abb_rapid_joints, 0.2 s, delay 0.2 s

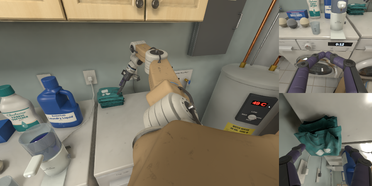R joints 132 77 -128 36 -80 31 -57, 359 -703 122, 51 14 -85, -29 96 -1, 101, tips 0 -60 146, 0 58 147. L joints 7 26 -28 138 -46 -43 142, 338 31 61, 54 -73 -41, -81 -59 0, 0, tips 0 7 145, 0 -7 146. Torso joints 458. Base. Head -75 32. Camera 47 -89 500, 23 -82 -52, -96 -27 0
T_ROB_R: MoveAbsJ [132.4,77.2,-128.3,35.7,-79.8,30.7,-56.6], vmax, fine, tool0;
T_ROB_R: g_MoveTo 100.8;
T_ROB_R: Set_thumb [0.0,-59.6,146.1];
T_ROB_R: Set_index [0.0,57.8,146.8];
T_ROB_L: MoveAbsJ [7.1,26.2,-27.8,137.7,-46.4,-43.0,141.8], vmax, fine, tool0;
T_ROB_L: g_MoveTo 0.0;
T_ROB_L: Set_thumb [0.0,6.8,144.9];
T_ROB_L: Set_index [0.0,-6.6,146.3];
Set_torso [458.0];
Set_base [0.0,0.0,0.0];
Set_head [-74.6,31.5];

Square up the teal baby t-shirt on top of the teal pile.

T_ROB_R: MoveAbsJ [133.6,75.9,-128.1,37.6,-82.1,27.2,-56.0], vmax, fine, tool0;
T_ROB_R: g_MoveTo 86.5;
T_ROB_R: Set_thumb [0.0,-51.7,146.1];
T_ROB_R: Set_index [0.0,49.7,146.7];
T_ROB_L: Set_thumb [0.0,4.1,143.7];
T_ROB_L: Set_index [0.0,-3.5,144.4];
Set_base [0.1,0.0,0.0];
